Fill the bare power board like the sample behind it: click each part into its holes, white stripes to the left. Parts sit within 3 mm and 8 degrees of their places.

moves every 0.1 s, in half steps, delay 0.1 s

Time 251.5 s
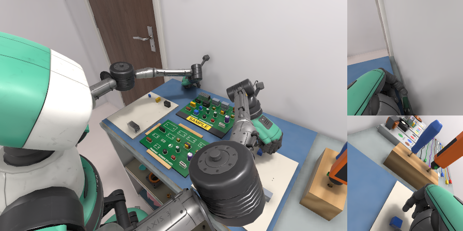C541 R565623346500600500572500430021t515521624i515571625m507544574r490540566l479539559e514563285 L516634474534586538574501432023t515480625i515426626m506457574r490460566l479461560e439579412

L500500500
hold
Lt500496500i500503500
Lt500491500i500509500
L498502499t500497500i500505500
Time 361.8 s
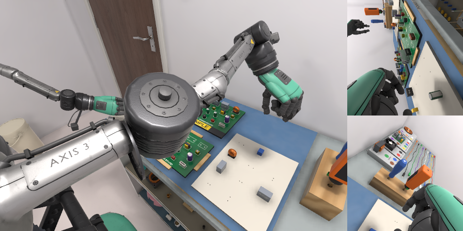C541 R565585344500600500572500430021t515521624i515571625m507544574r490540566l479539559e492539297 L433614404534568565409504542017t517476606i517430608m506457574r490460566l478461559e323539396

L507486508445466521500
L504488504444462519500
L501490503445462517500e521482508
L499492502447462512500
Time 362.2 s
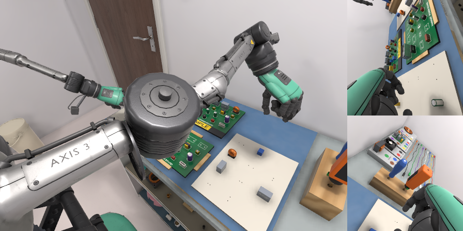C541 R566585344500600500572500430021t515521624i515571625m507544574r490540566l479539559e492539297 L434612404510591539402504517017t517476606i517430608m506457574r490460566l478461559e329532398

L496496498453462505500
L493494496459460502500
L490498493466462501500
L492498494473468500500
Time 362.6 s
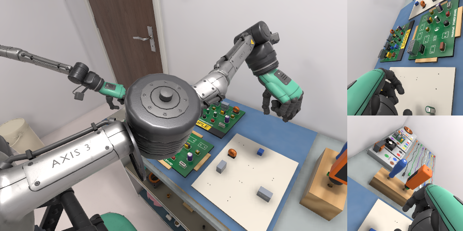C541 R565585344500600500572500430021t515521624i515571625m507544574r490540566l479539559e492539296 L432612402501599511401502489017t517476606i517430608m506457574r490460566l478461559e329532398

L494500495479476498500
hold
L498500499496496498500
hold
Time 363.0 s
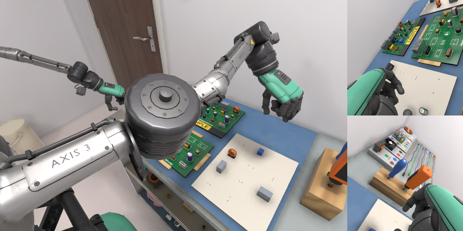C541 R565585344500600500572500430021t515521624i515571625m507544574r490540566l479539559e492539296 L431612401502600502402502478017t517476606i517430608m506457574r490460566l478461559e328533398

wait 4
L498500499
hold
hold
hold
R500502500 L500498500
R500506500499500502500e495510506
R500512500e498522504
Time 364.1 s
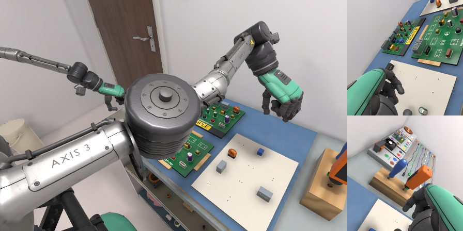C541 R566585344500600500572500430021t515521624i515571625m507544574r490540566l479539559e491539297 L431612401502600502402502478017t517476606i517430608m506457574r490460566l478461559e327533398

R500520500e508532497 Le496512500
R500524500e513538491 Le493516501
R500530500e513548491 L501496498e491524500
R500532500e515554492 Le491528500
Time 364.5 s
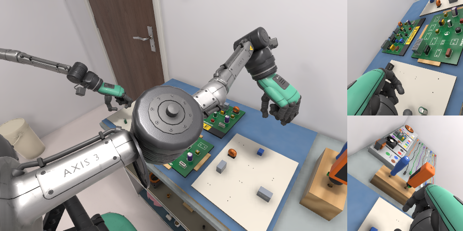C541 R565590344499600499572500430021t515521624i515571625m507544574r490540566l479539559e493547296 L431612401502600502402502478017t517476606i517430608m506457574r490460566l478461559e326537398

R500536500e515560492 Le490534502
R500538500e518564491 Le488538501
R500542500e517568493 L502496501e490540502
R500544500e516570495 Le490542502
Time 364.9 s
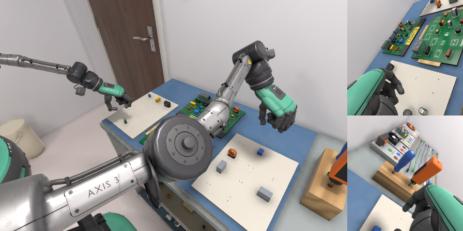C541 R565598344499600499572500430021t515521624i515571625m507544574r490540566l479539559e497561294 L431612401502600502402502478017t517476606i517430608m506457574r490460566l478461559e324544398

R501544498e513568496 Le492542503
R501546498e513566497 Le493538501
R500544500e512566499 Le495538502
R498544499e512568499 L501500498e496540503
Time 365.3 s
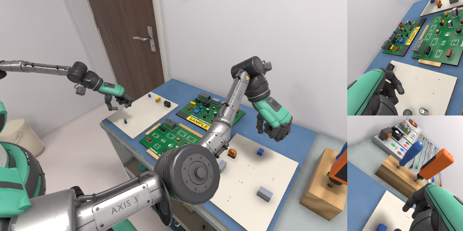C541 R566608344499600500572500430021t515521624i515571625m507544574r490540566l479539559e499575293 L431611401502600502402502478017t517476606i517430608m506457574r490460566l478461559e322553398

R500540500e511566501 Le496542503
R500536500e513560500 Le498542504
R500532500e525544490 Le498542504
R500526500e538526479 L500500500e500544504
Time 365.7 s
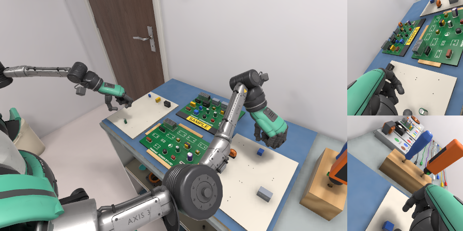C541 R566616344499600499572500430021t515521624i515571625m507544574r490540566l479539559e502587292 L431612401502600502402502478017t517476606i517430608m506457574r490460566l478461559e322562399

R501522498e538514477 Le502540505
R499518497e530506481 Le502532505
R498510499e518500487 L500500500
R498504499e510498494
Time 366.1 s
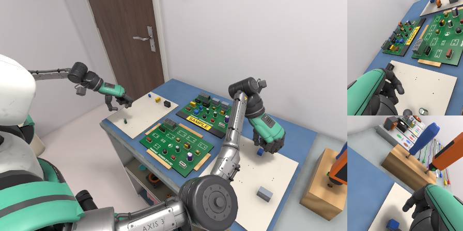C541 R566621344500600499572500430021t515521624i515571625m507544574r490540566l479539559e509589288 L431612401502600502402502478017t517476606i517430608m506457574r490460566l478461559e322568400

Re504498496
R500500500
hold
hold
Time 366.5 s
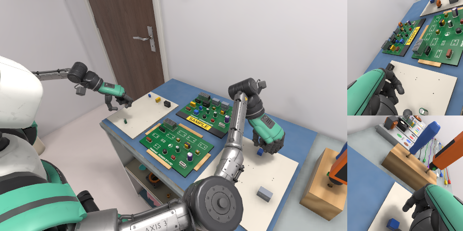C541 R565621344499600500572500430021t515521624i515571625m507544574r490540566l479539559e509589288 L431612401502600502402502478017t517476606i517430608m506457574r490460566l478461559e322569400

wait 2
Lt500502504i499497505
Lt501510513i498487514
Lt501523517i498473516
Lt500532513i499470510
